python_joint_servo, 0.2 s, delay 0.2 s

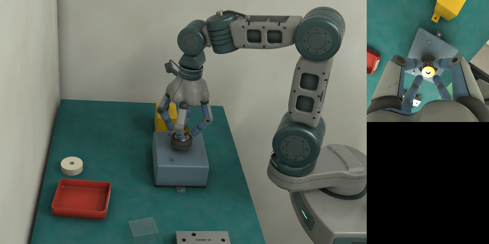R joints -12 40 -4 117 0 66 170, 484 -105 142, 0 0 -100, -95 31 0, 44, tips 0 -31 157, 31 0 157, 0 32 157, -31 0 157. Torso joints 561. Base. Camera 681 956 870, -15 -82 -55, -99 11 11
arm.servo_j([-0.203, 0.695, -0.062, 2.049, -0.008, 1.154, 2.974])
arm.gripper.move(0.044)
arm.move_thumb(0.000, -0.031, 0.157)
arm.move_index(0.031, 0.000, 0.157)
arm.move_middle(0.000, 0.032, 0.157)
arm.move_ring(-0.031, 0.000, 0.157)
torso.move(0.561)
base.move(0.000, 0.000, 0.000)

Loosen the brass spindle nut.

arm.servo_j([-0.202, 0.695, -0.061, 2.048, -0.009, 1.154, 2.984])
arm.gripper.move(0.038)
arm.move_thumb(0.000, -0.027, 0.157)
arm.move_index(0.027, 0.000, 0.157)
arm.move_middle(0.000, 0.027, 0.157)
arm.move_ring(-0.027, 0.000, 0.157)
